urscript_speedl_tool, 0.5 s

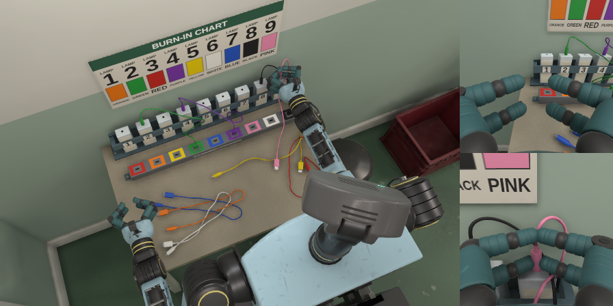R 151 1165 840, -38 -1 93, 93 0 38, 0, tips 19 -5 109, 19 6 108, -19 10 107, -19 -10 108. L -304 1149 371, -37 9 92, 93 0 37, 22, tips 19 19 109, 19 -19 109, -19 -19 110, -19 19 109. Base. Camera 2125, -1 91 41, 100 1 0

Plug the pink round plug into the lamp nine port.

speedl(in_tool([0.012, -0.003, -0.005, 0.00, 0.00, 0.00]), a=5) # right
rq_move(255) # right
set_thumb([0.000, -0.024, 0.010]) # right
set_index([0.000, 0.027, 0.015]) # right
set_middle([0.000, 0.023, 0.013]) # right
set_ring([0.000, -0.023, 0.014]) # right
speedl(in_tool([-0.001, 0.001, 0.002, 0.00, 0.00, 0.00]), a=5) # left
rq_move(205) # left
set_thumb([0.000, 0.000, 0.000]) # left
set_index([0.000, 0.000, 0.000]) # left
set_middle([0.000, 0.000, 0.000]) # left
set_ring([0.000, 0.000, 0.000]) # left
set_base([0.000, 0.000, 0.000])
